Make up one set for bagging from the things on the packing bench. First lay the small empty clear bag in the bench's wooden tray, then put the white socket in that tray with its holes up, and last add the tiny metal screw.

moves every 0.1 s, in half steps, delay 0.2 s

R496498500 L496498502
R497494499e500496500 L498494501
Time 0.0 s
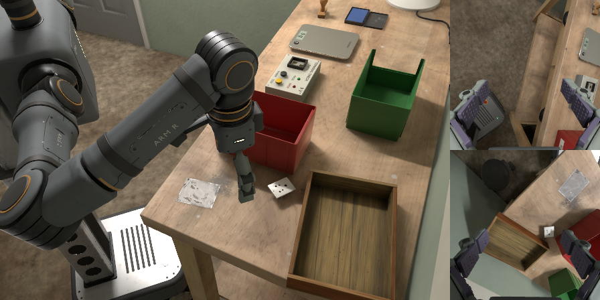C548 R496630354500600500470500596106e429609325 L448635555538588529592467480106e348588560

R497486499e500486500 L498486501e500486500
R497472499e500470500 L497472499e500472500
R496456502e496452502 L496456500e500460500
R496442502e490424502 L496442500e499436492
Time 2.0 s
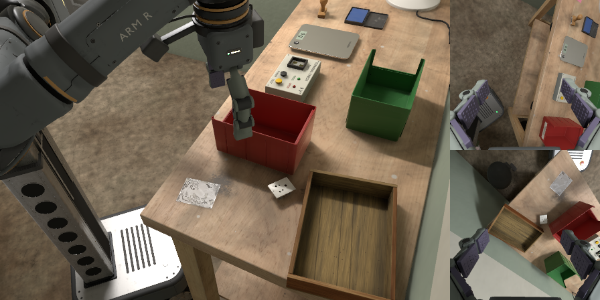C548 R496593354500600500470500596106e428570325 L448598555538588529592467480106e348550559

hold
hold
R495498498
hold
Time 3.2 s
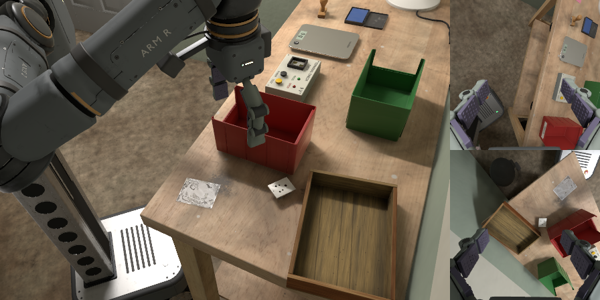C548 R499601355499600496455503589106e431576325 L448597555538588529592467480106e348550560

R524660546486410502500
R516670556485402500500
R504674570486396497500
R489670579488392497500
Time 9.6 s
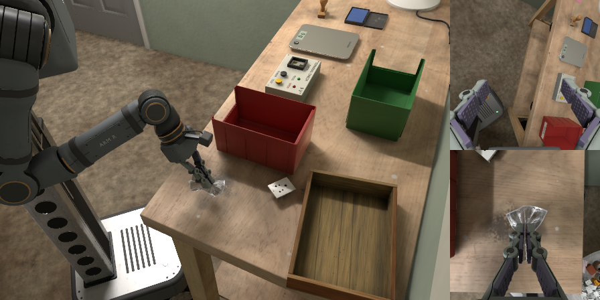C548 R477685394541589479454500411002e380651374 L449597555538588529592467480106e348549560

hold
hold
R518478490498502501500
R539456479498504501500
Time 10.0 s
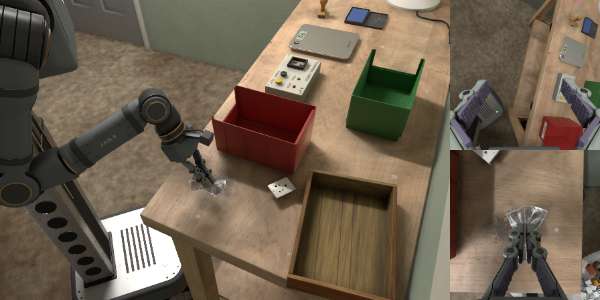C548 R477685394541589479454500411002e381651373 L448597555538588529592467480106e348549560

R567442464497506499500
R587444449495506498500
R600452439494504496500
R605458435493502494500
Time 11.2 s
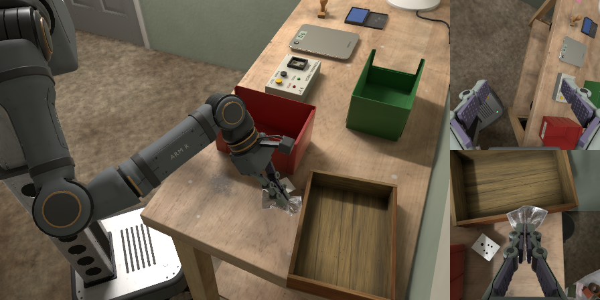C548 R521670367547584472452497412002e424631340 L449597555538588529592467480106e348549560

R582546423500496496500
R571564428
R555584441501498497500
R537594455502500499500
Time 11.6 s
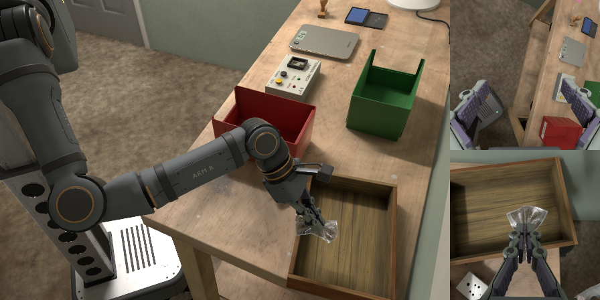C548 R537675353549583473453499412002e430631343 L449597555538588529592467480106e348549560

R520586476
R507568490500500500526
R500542500
hold
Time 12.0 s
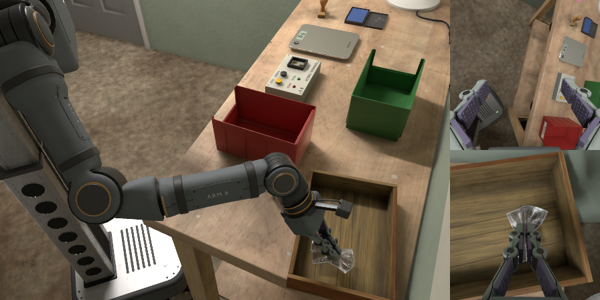C548 R544689345549583474453500412002e435636350 L449597555538588529592467480106e348549560

hold
hold
hold
hold
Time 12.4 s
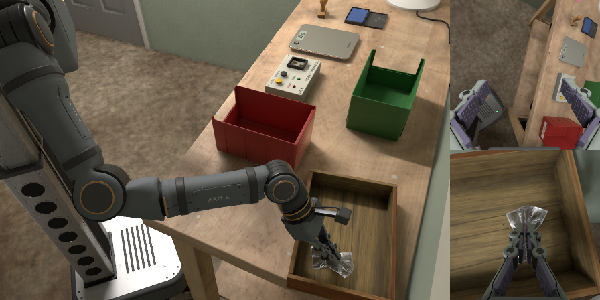C548 R544693345549583474453500412002e435638353 L448597555538588529592467480106e348549560

hold
hold
hold
hold
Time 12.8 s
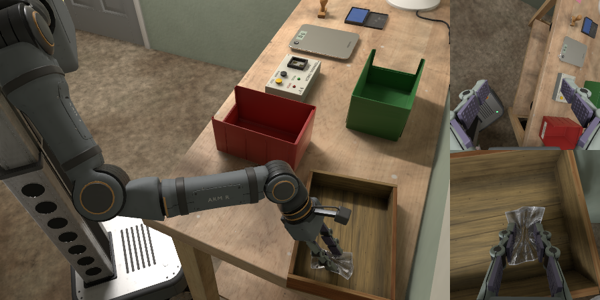C548 R544693345549583474453500412028e435638353 L449597555538588529592467480106e348549560

hold
R497498499
R496494502
R495468509499494498500
R489440520499488498538
R482422543498478496500
R472422565498468496500
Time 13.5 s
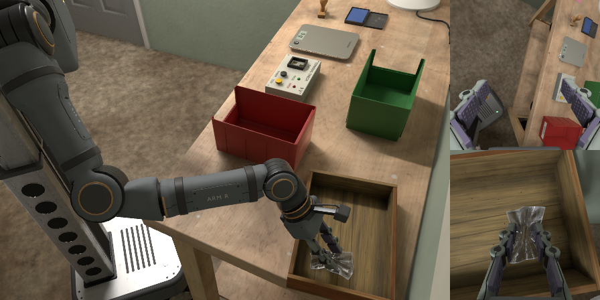C548 R543691346550583474455500411028e434637352 L449597555538588529592467480106e348549560

R464434581498460495500
R459450590499456494500
R452464595500456496500
R448476597500456496500
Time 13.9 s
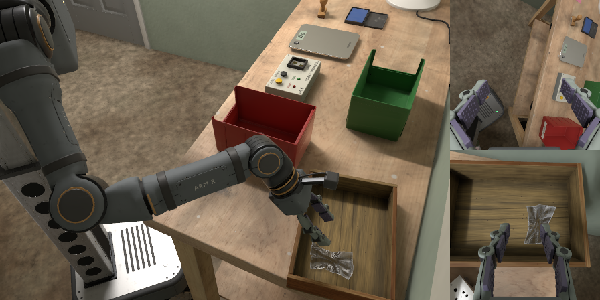C548 R539678357556581483472499404056e430632344 L448597555538588529592467480106e348549560

R444486597500456496500
R442494597502454495500
R438504597503454497500
R437516595503456497500
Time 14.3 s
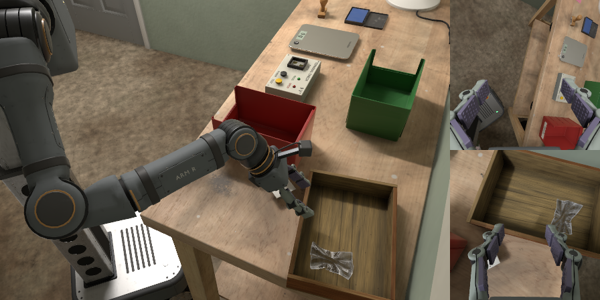C548 R530675373561579497497499400066e424627337 L449597555538588529592467480106e348549560

R445530579502462499500
R457538560502472499500
R473530534502482499500
hold
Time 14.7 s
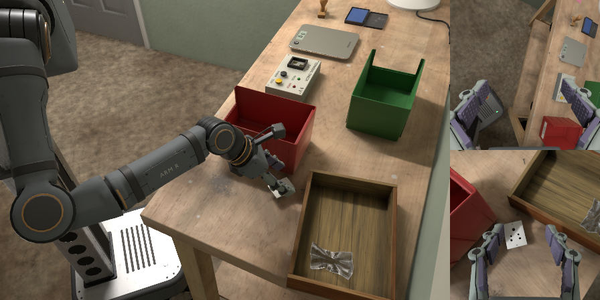C548 R521678388561578513521499402066e418627336 L448597555538588529592467480106e348549560

R495504504
hold
hold
hold
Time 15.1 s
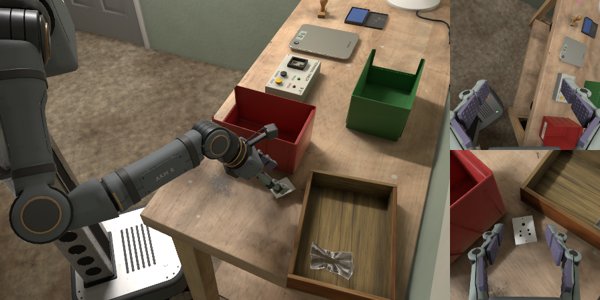C548 R518681391561577517527500404066e415631338 L448597555538588529592467480106e348549560

R509524500
R519550503
R519566505
R511562506500500500469
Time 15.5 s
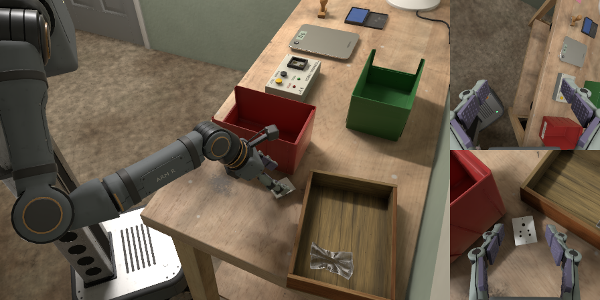C548 R519683391561578517527500404066e415632339 L448597555538588529592467480106e348549560

R503542503
R498522501
hold
hold
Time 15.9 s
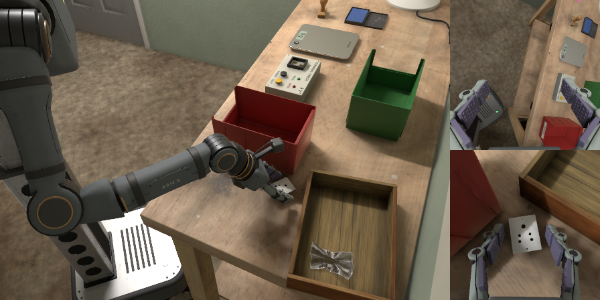C548 R522693392561578517527500404065e413642349 L449597555538588529592467480106e348549560

hold
hold
hold
hold
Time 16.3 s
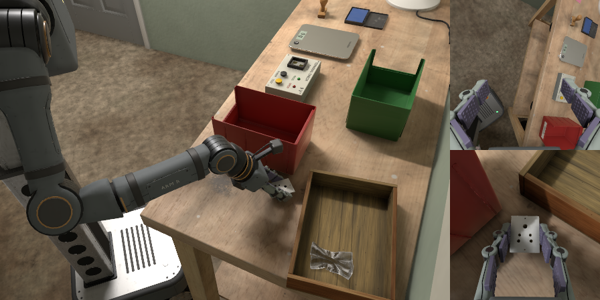C548 R521694392561578517527500404043e413643350 L448597555538588529592467480106e348549560

hold
R499496498
R501476497500502500500
R503454497500504500490
R508436492498506501500
R510436489498506501500
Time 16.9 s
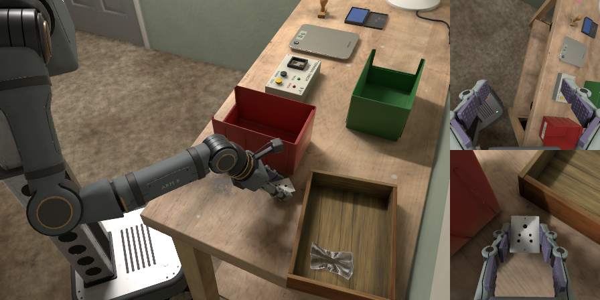C548 R522692392561578517526500403043e413642349 L448597555538588529592467480106e348549560

R509454490
R504476494
R499490498502502499500
hold
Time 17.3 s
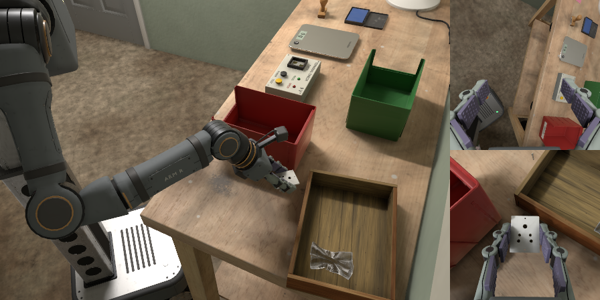C548 R523683390561578514523500403043e417637344 L448597555538588529592467480106e348549560

R497498499
hold
hold
hold
R509470492500506500500
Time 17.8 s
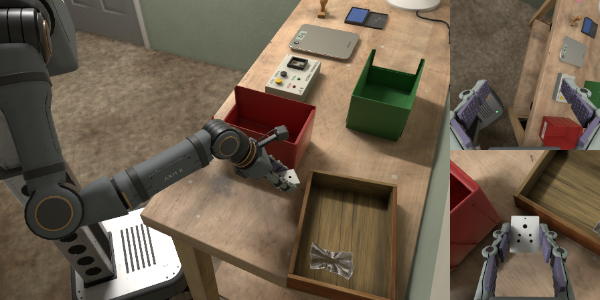C548 R523682390561578514523500403043e417637344 L448597555538588529592467480106e348549560

R523444483498512501500
R548432466498524501500
R572442449497534499500
R592468436497542497500
R601496432497544497500
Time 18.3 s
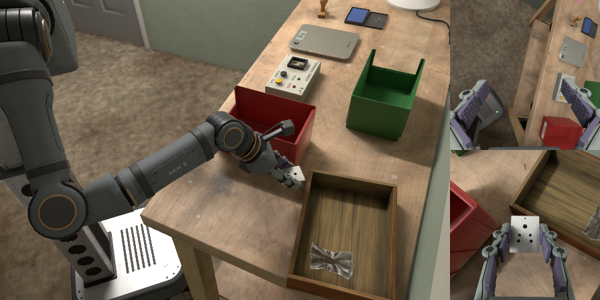C548 R527675388561578510517500401043e421634343 L448597555538588529592467480106e348549560

R598528435498540496500
R591554443499536498500
R574576455499528498500
R556588469501520497500
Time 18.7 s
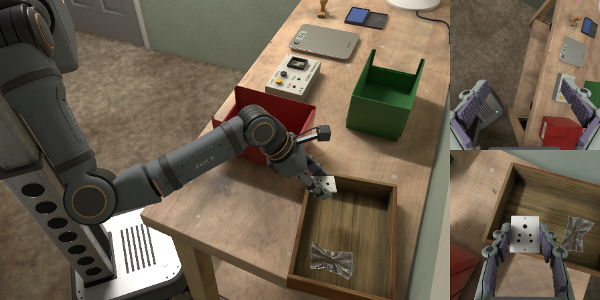C548 R544673377562578494492499400043e432640354 L449597555538588529592467480106e348549560

R532582484
R515566494501506497517
R503540497
hold
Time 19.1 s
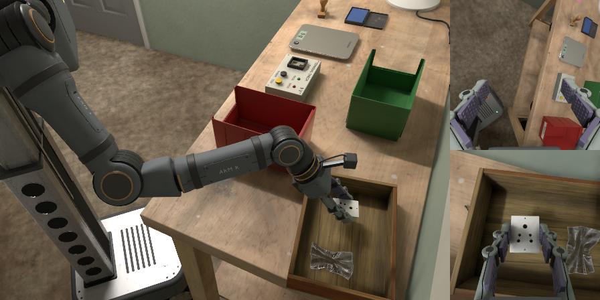C548 R556687370561578487479500402043e440643366 L449597555538588529592467480106e348550560

hold
hold
R498500501
hold
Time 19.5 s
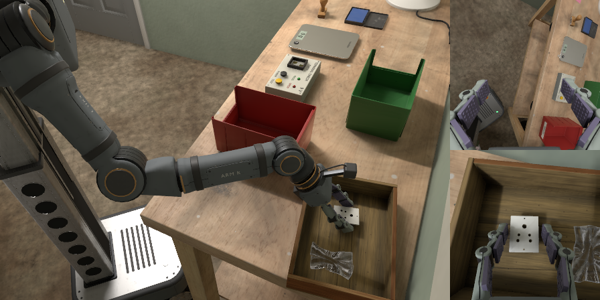C548 R556692370562577486478500403060e440644368 L448597555538588529592467480106e348550560

hold
hold
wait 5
R501466506
R506436515500498500460
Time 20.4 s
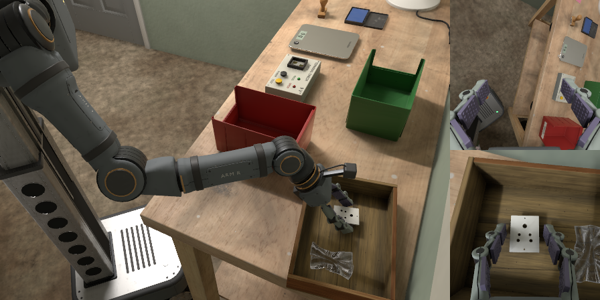C548 R556692370562578486478500403060e440644368 L449597555538588529592467480106e348549560

R520412535501496502460
R534414557502494504460
R549430581502492505461
R558454597501492506500
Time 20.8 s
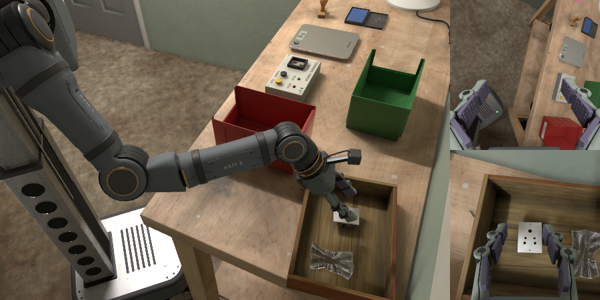C548 R558682373561578487479500402053e442643368 L448597555538588529592467480106e348549560

R563486604501492508500
R560510603501490508500
R548532584501492506500
R530542559499494503500
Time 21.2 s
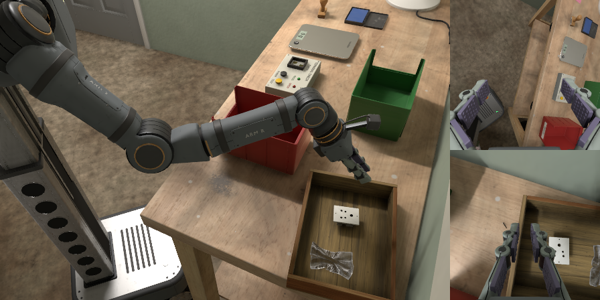C548 R568676389558581490483500401018e453639381 L449597555538588529592467480106e348549560

R514536531500496500500
L495498498
hold
hold
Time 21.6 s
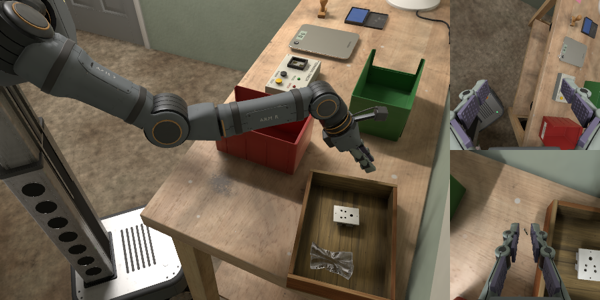C548 R574682400557582492487500401018e461633393 L449597555538588529592467480106e348550560

R497500497500500500500
hold
R503510497
R511532495
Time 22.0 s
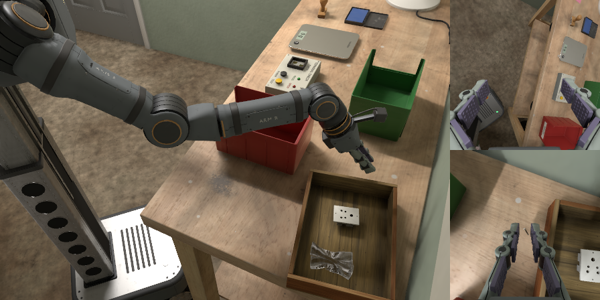C548 R574683400557582493487500401018e461633393 L449597555538588529592467480106e348549560

R513548494
R509556496
R505548496
R501538497
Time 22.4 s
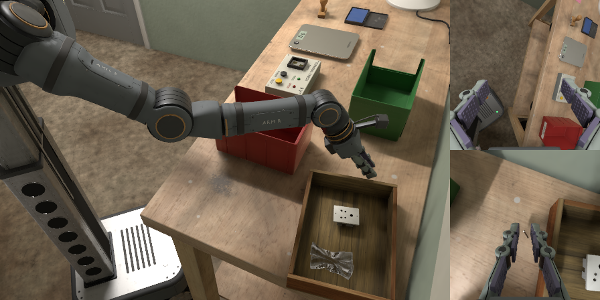C548 R576689399557582493487500401018e463630394 L449597555538588529592467480106e348549560

R497526497500500500482
R495514498
R496506500
hold
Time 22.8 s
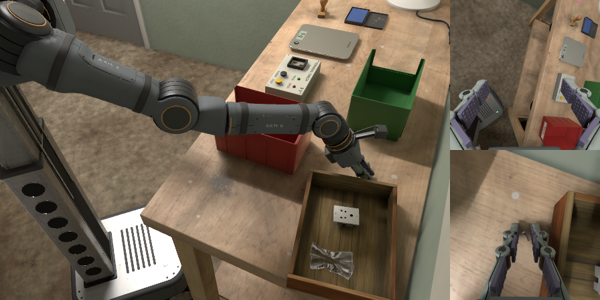C548 R577695399557582493487500401018e466626396 L449597555538588529592467480106e348549560

hold
hold
hold
R495506498
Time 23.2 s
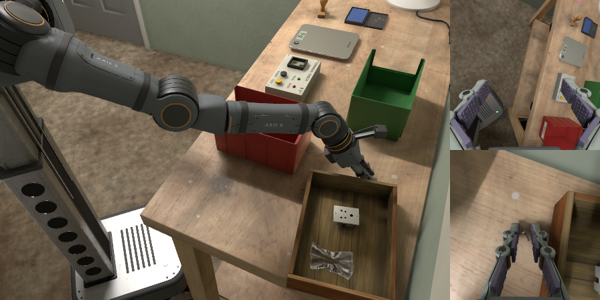C548 R577695399557582493487500401018e467625396 L448597555538588529592467480106e348549560

hold
hold
hold
hold
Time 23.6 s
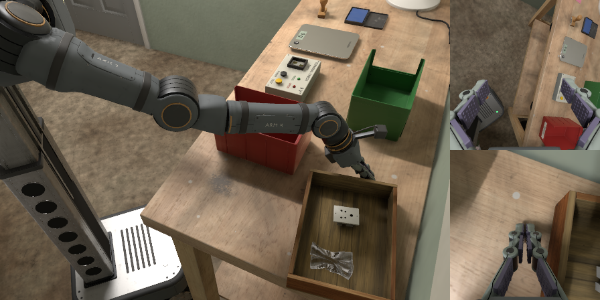C548 R577696399557582493488500401002e467625396 L448597555538588529592467480106e348549560

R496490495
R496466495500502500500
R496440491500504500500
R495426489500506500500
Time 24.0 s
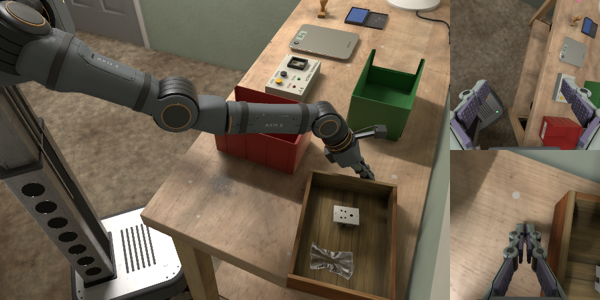C548 R577695399557582493487500401002e467626396 L449597555538588529592467480106e348549560

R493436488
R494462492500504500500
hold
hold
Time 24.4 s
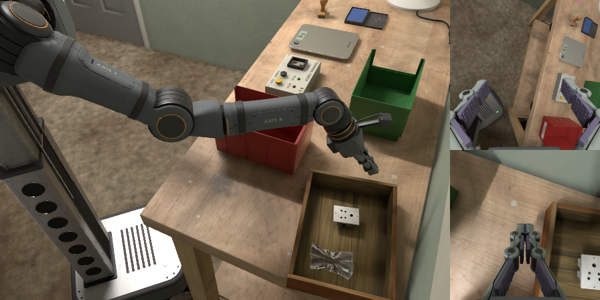C548 R576684397557582491485500401000e464630394 L449597555538588529592467480106e348549560

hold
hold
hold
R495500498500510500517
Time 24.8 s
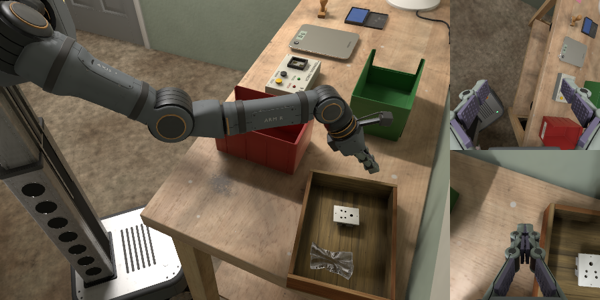C548 R577684397556582491484500401000e463630393 L449597555538588529592467480106e348549560

R493506499499522498500
R492510501498534496500
R490510502498538496500
R490510502499536494500
R490508502499530494500
